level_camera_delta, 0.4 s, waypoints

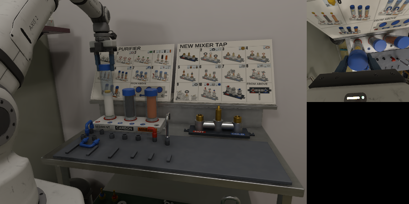R -220 74 927, 0 100 0, 95 0 -31, 58. Camera 343, -1 25 97, 100 4 0

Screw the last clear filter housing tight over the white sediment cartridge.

R500560500500500500489
